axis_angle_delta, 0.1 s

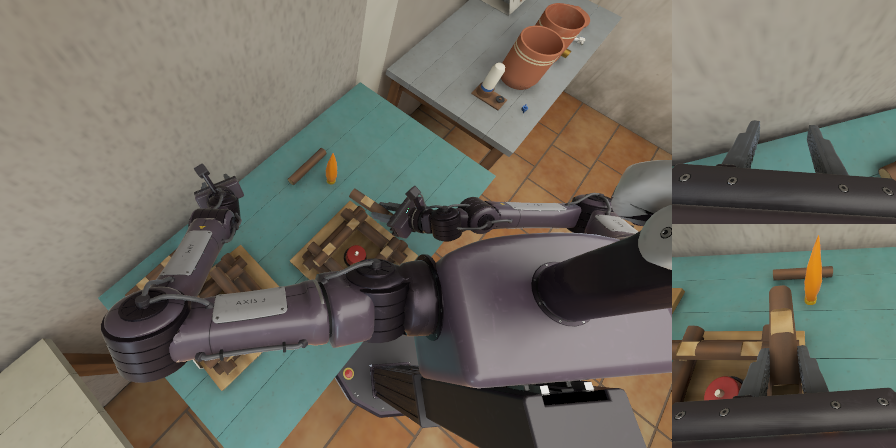R 371 123 162, 50 59 -64, 76 -65 0, 29. L 473 583 176, 73 33 -60, 41 -91 1, 52. Base. Camera 0 315 964, 39 -7 -92, -7 -100 5

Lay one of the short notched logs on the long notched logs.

right position: -4.0 1.8 -1.0; rotation: -0.02 0.02 -1.00 3.5; gripper: 0.0
base: 0.0 0.0 0.0
